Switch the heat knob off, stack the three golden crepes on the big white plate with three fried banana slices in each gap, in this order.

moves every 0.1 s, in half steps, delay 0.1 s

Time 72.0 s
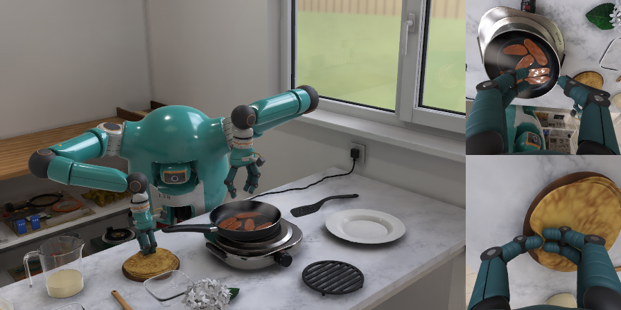C519 R427715641507599486547484413000t500491628i512506629m488506629e350641655 L505661636495600505428500431045t500532645i512470646m488470646e559603687

Ri500497499m500497499
Rt500503499
Rm500496499
Ri500497499
Rt500504498
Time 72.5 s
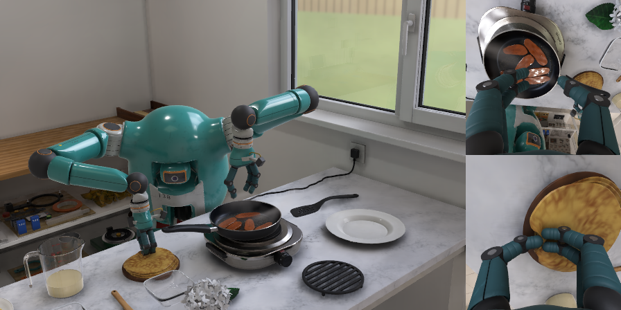C519 R427715641507599486547484413000t500491628i512506629m488505630e350641655 L505661636495600505428500431045t500532645i512470646m488470646e559603687

hold
Ri500497499
Rm500496498
hold
hold
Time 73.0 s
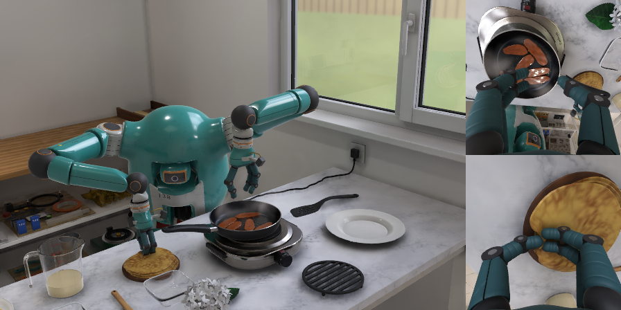C519 R427715641507599486547484413000t500491628i512505630m488505630e350641655 L505661636495600505428500431045t500532645i512470646m488470646e559603687

hold
hold
hold
hold
hold
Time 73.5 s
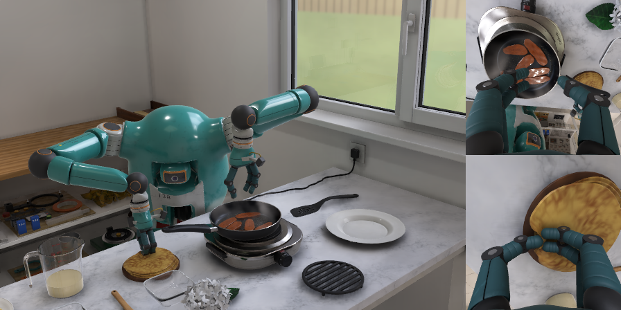C519 R427715641507599486547484413000t500491628i512505630m488505630e350641655 L505661636495600505428500431045t500532645i512470646m488470646e559603687

hold
hold
hold
hold
hold
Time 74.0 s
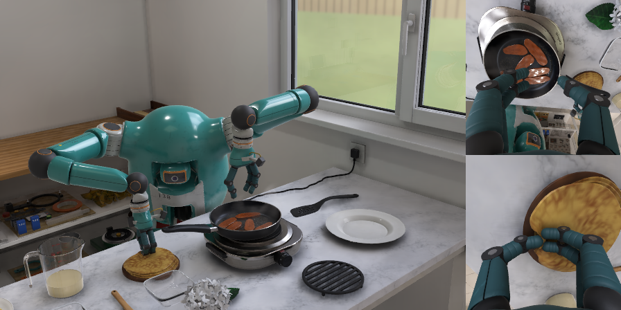C519 R427715641507599486547484413000t500491628i512505630m488505630e350641655 L505661636495600505428500431045t500532645i512470646m488470646e559603687

hold
hold
hold
hold
hold
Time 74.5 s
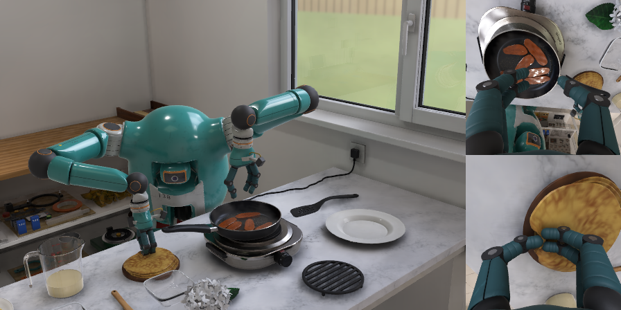C519 R427715641507599486547484413000t500491628i512505630m488505630e350641655 L505661636495600505428500431045t500532645i512470646m488470646e559603687

hold
hold
hold
hold
hold
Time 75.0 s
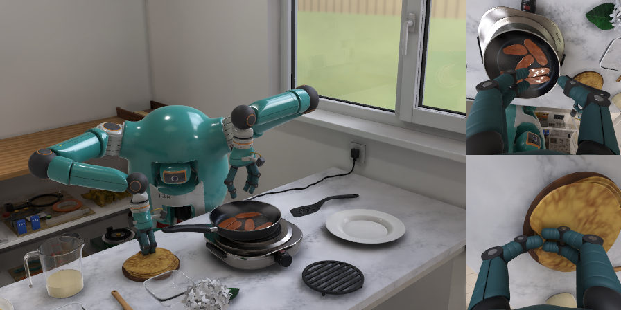C519 R427715641507599486547484413000t500491628i512505630m488505630e350641655 L505661636495600505428500431045t500532645i512470646m488470646e559603687

R501486497497500499500
R501472497492500496500
R503464495492500496500i500497499
R506462492492500496500
R507460489492500496500
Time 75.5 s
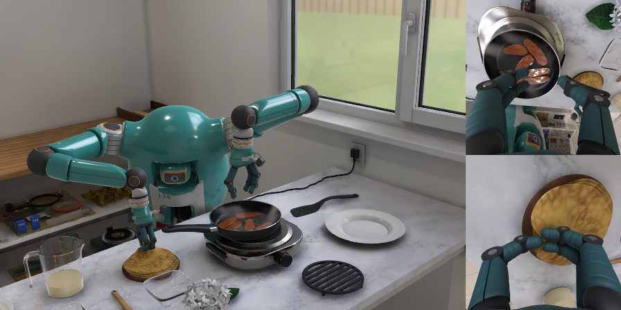C519 R427710640509598482546480414000t500491628i512505630m488505630e349639656 L505661636495600505428500431045t500532645i512470646m488470646e559603687

R506462487492500496500
R505474490495500497500
hold
Rt500504498
hold
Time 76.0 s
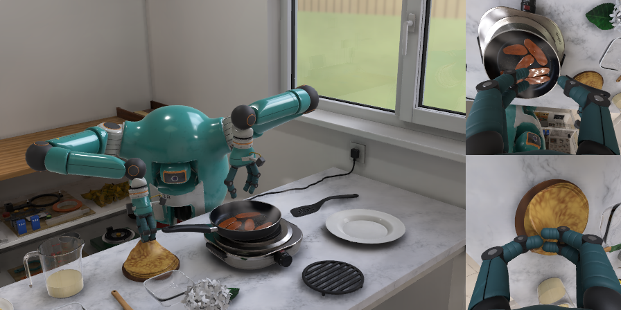C519 R429702638512597477546475415000t500491628i512505630m488505630e348635656 L505661636495600505428500431045t500532645i512470646m488470646e559603687

hold
Ri500497498
hold
hold
hold
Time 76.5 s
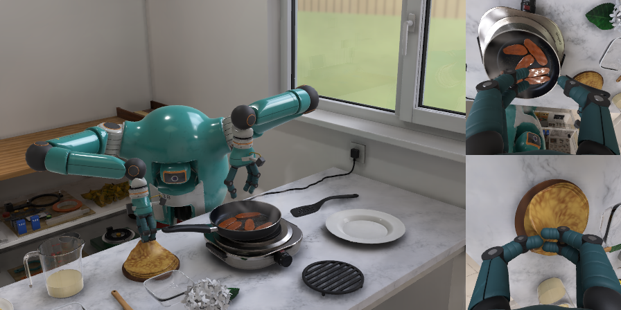C519 R429702638512597477546475415000t500491628i512505630m488505630e348635656 L505661636495600505428500431045t500532645i512470646m488470646e559603687

hold
hold
hold
hold
hold
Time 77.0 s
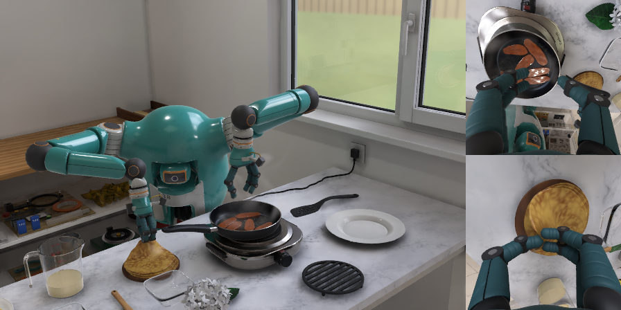C519 R429702638512597477546475415000t500491628i512505630m488505630e348635656 L505661636495600505428500431045t500532645i512470646m488470646e559603687

hold
hold
hold
hold
hold
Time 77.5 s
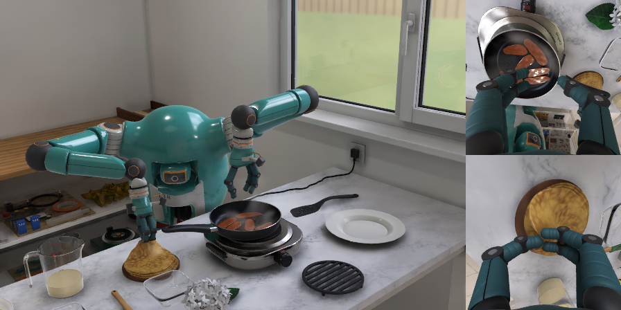C519 R429702638512597477546475415000t500491628i512505630m488505630e348635656 L505661636495600505428500431045t500532645i512470646m488470646e559603687

hold
hold
hold
hold
hold
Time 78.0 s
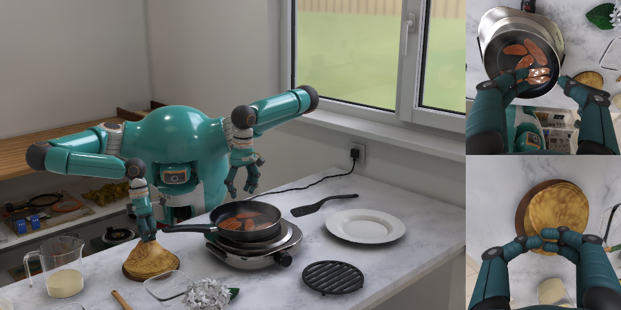C519 R429702638512597477546475415000t500491628i512505630m488505630e348635656 L505661636495600505428500431045t500532645i512470646m488470646e559603687

hold
hold
hold
hold
hold
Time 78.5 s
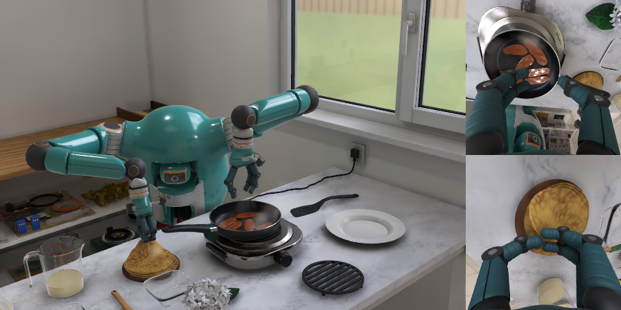C519 R429702638512597477546475415000t500491628i512505630m488505630e348635656 L505661636495600505428500431045t500532645i512470646m488470646e559603687

hold
hold
hold
hold
hold
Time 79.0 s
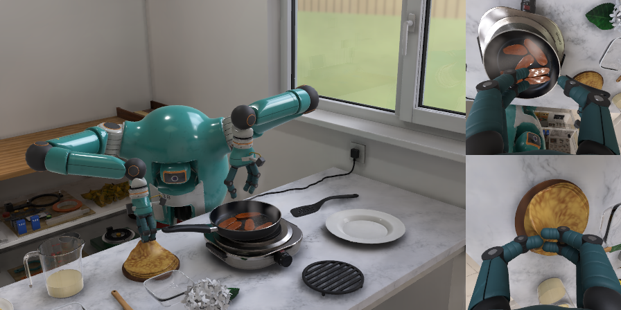C519 R429702638512597477546475415000t500491628i512505630m488505630e348635656 L505661636495600505428500431045t500532645i512470646m488470646e559603687

hold
hold
hold
hold
hold
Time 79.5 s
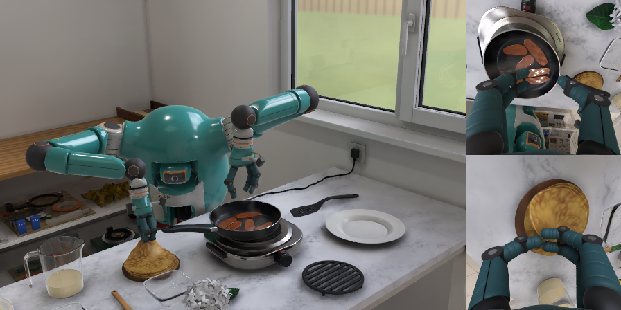C519 R429702638512597477546475415000t500491628i512505630m488505630e348635656 L505661636495600505428500431045t500532645i512470646m488470646e559603687

hold
hold
hold
hold
hold
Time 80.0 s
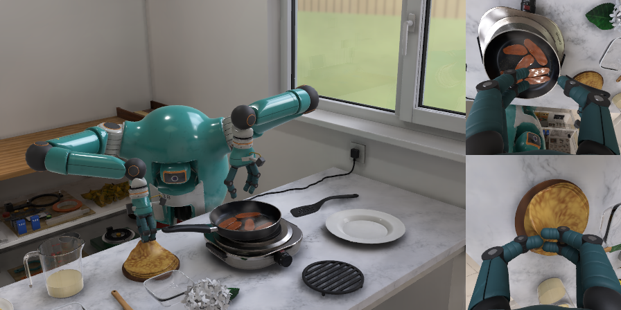C519 R429702638512597477546475415000t500491628i512505630m488505630e348635656 L505661636495600505428500431045t500532645i512470646m488470646e559603687

hold
hold
hold
hold
hold
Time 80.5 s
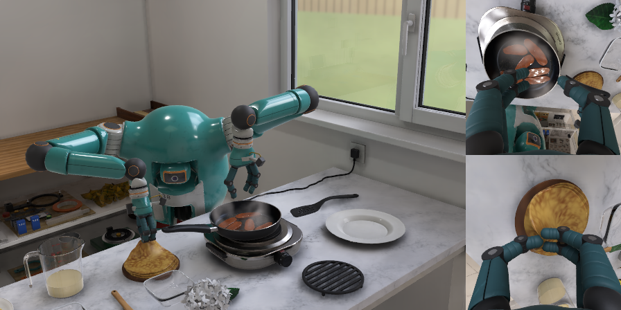C519 R429702638512597477546475415000t500491628i512505630m488505630e348635656 L505661636495600505428500431045t500532645i512470646m488470646e559603687

hold
hold
hold
hold
hold
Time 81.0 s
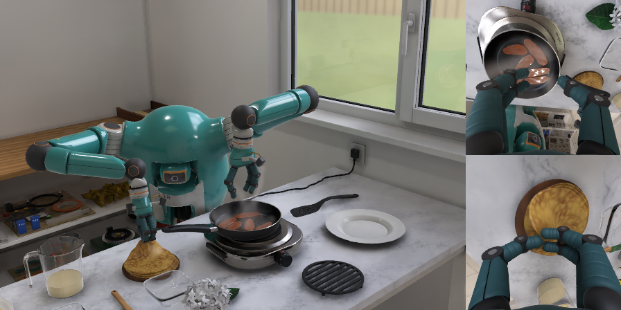C519 R429702638512597477546475415000t500491628i512505630m488505630e348635656 L505661636495600505428500431045t500532645i512470646m488470646e559603687

hold
hold
hold
hold
hold
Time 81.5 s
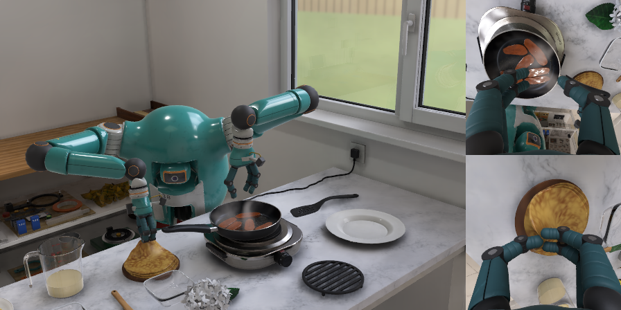C519 R429702638512597477546475415000t500491628i512505630m488505630e348635656 L505661636495600505428500431045t500532645i512470646m488470646e559603687

hold
hold
hold
hold
hold
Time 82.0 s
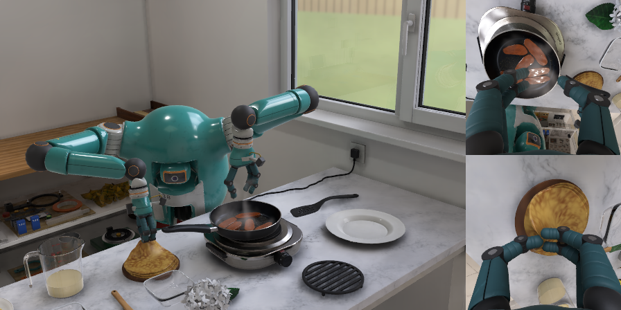C519 R429702638512597477546475415000t500491628i512505630m488505630e348635656 L505661636495600505428500431045t500532645i512470646m488470646e559603687

R494514513
R487528523502500499500
R485534526503500501500e491512505
R487532523503500501500e495508504
R490528520
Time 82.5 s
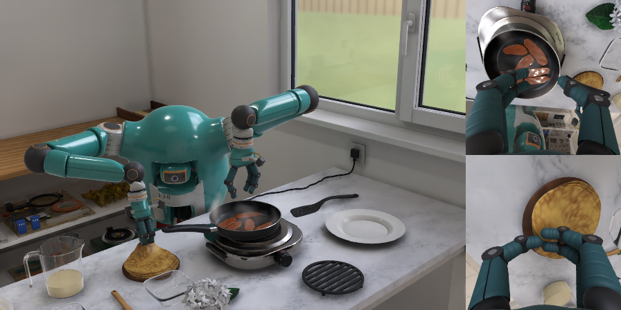C519 R427707641511597478546476414000t500491628i512505630m488505630e347637657 L505661636495600505428500431045t500532645i512470646m488470646e559603688

R491524518
R492518515
R492518513
R494510508505500503500t500501499i500500499m500500498
R499500503508500504500t500499500i500503500m500503499
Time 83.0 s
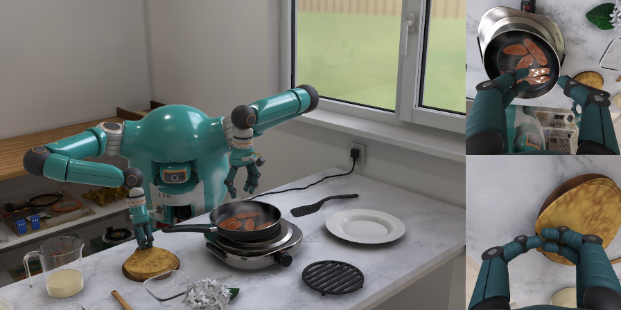C519 R424714646511597479546476414000t500491628i512505630m488505630e345640658 L505661636495600505428500431045t500532645i512470646m488470646e559603688

R502492499505500503500t500489501i500514501m500514500
R502486499t500484502i500518501m500518501
R501484497t500486501
R501486497t500493500i500508500m500508500
R499492498m500502500
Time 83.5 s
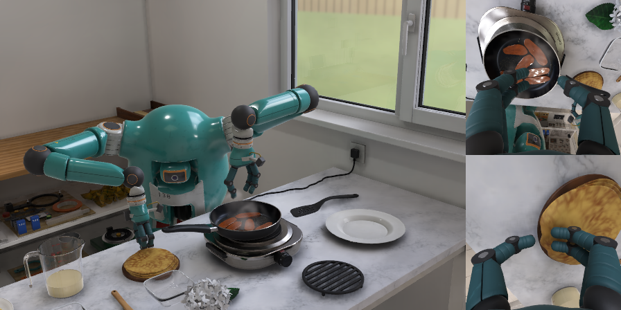C519 R424711646509598482546480414026t500478630i512521631m488521631e346639657 L505661636495600505428500431045t500532645i512470646m488470646e559603688

hold
hold
Rt500501500
hold
hold
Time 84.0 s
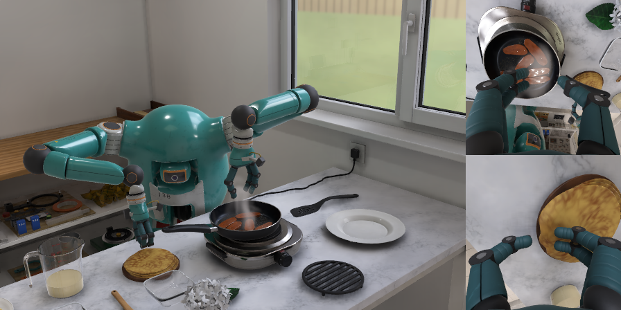C519 R424710646509598482546480414031t500475629i512523631m488523631e346638658 L505661636495600505428500431045t500532645i512470646m488470646e559603688

R503494495505500503500t500498500i500502500m500502500
R505488490508500506500t500490502i500510503m500511503
R508486487510500505500t500487506i500513506m500513506
R508486487510500505500t500490505
R506486487510502505500
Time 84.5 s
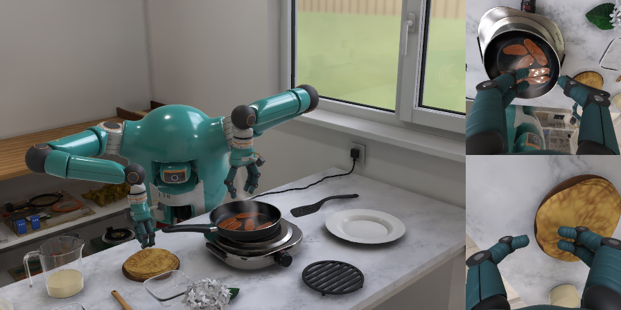C519 R425709644507599488547486413046t500468632i512531634m488531634e348637656 L505661636495600505428500431045t500532645i512470646m488470646e559603688

R507486489510502505500
hold
hold
Rt500499500
hold
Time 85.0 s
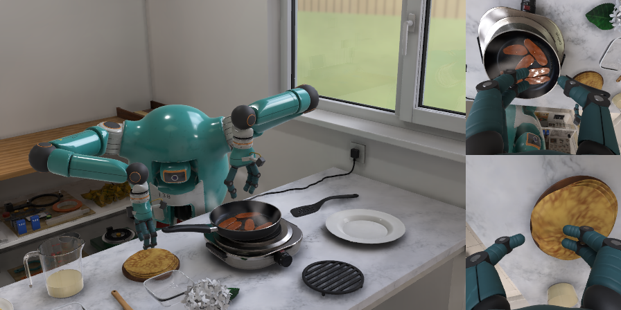C519 R426706642503600494546493412056t500463635i512536637m488536637e351636655 L505661636495600505428500431045t500532645i512470646m488470646e559603688

hold
hold
hold
R503500495t500497505i500505507m500506507
R503500491t500495507
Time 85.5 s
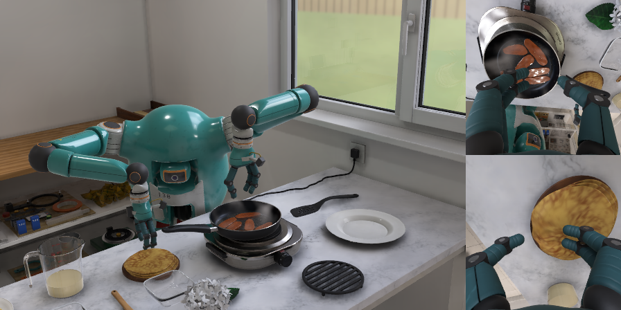C519 R426706642503600494546493412057t500462635i512536637m488536637e351636655 L505661636495600505428500431045t500532645i512470646m488470646e559603688

R504500492500498500500m500504505
hold
hold
hold
hold
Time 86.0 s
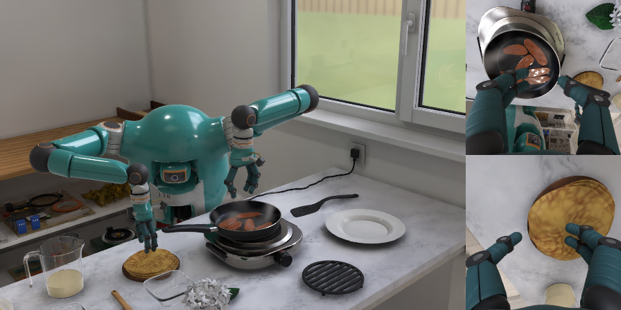C519 R427706641503600494547493412067t500457642i512542643m488542643e352636655 L505661636495600505428500431045t500532645i512470646m488470646e559603688

hold
hold
hold
R501500496t500497503i500503503m500503503
R504500492t500494503i500505503m500505503
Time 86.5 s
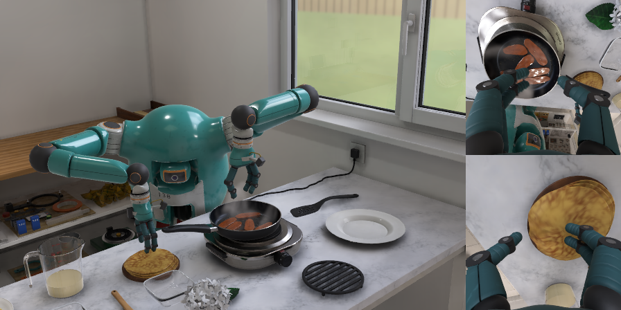C519 R427706641503600494547493412067t500457642i512542643m488542643e352636655 L505661636495600505428500431045t500532645i512470646m488470646e559603688

R504500494
hold
hold
hold
hold
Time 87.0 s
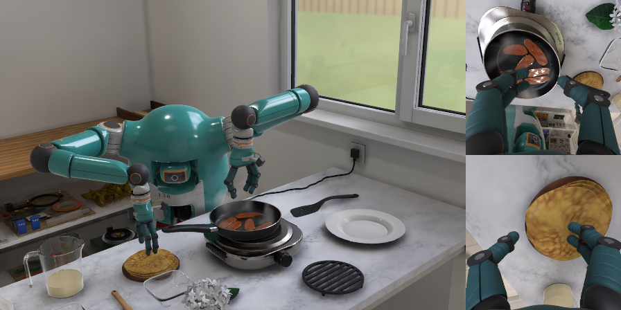C519 R428706640503600494547493412078t500452645i512547646m488547646e353636654 L505661636495600505428500431045t500532645i512470646m488470646e559603688

hold
R501500496t500498500i500503500m500503500
R502500493t500489500i500511500m500511500
R504500492t500485500i500516500m500516500
R506500492
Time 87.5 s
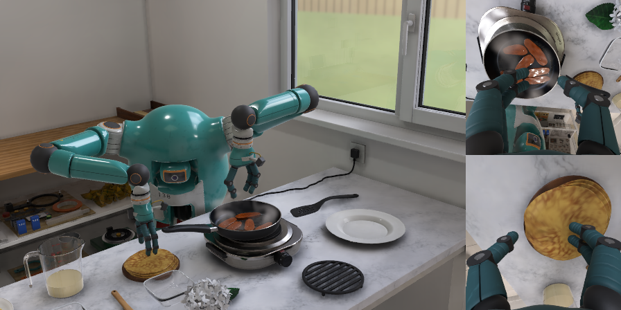C519 R428706639503600494547493412085t500448645i512550647m488551647e353636654 L505661636495600505428500431045t500532645i512470646m488470646e559603688

R505500490
R503500491m500502500
R504500492
R504500494
R503500495
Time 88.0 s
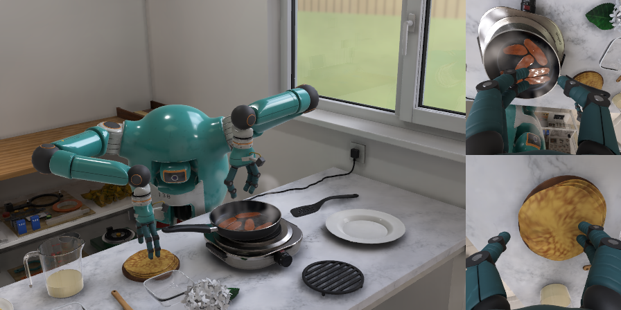C519 R429706637503600494547493412109t500437645i512563647m488563647e355636653 L505661636495600505428500431045t500532645i512470646m488470646e559603688

hold
R500500500500502500500
hold
hold
hold
